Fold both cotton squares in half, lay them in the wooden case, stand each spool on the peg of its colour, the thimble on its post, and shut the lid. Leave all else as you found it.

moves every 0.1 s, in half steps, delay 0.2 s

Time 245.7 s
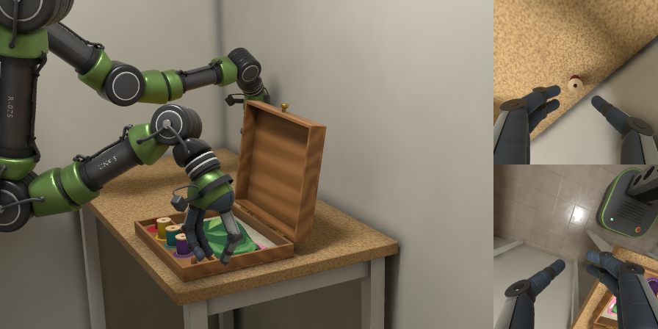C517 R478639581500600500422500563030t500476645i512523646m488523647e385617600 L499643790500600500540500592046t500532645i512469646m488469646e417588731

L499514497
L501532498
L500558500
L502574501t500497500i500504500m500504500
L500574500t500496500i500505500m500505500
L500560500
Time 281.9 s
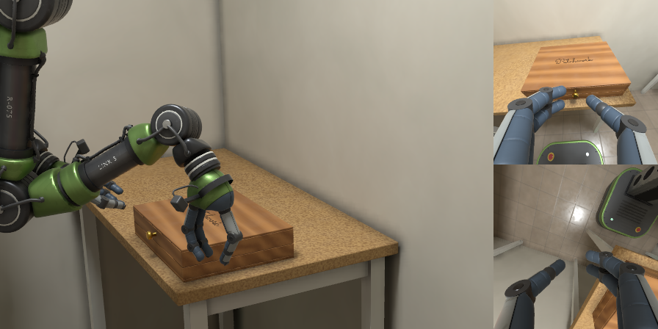C517 R478639581500600500422500563030t500476645i512523646m488523647e385617600 L426632641576553537535515407030t500524646i512478647m488477647e349616717

hold
hold
hold
hold
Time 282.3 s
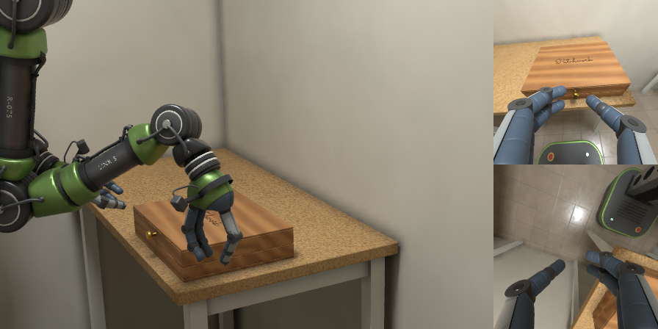C517 R478639581500600500422500563030t500476645i512523646m488523647e385617600 L426632641576553537535515407030t500524646i512478647m488477647e349616717

done
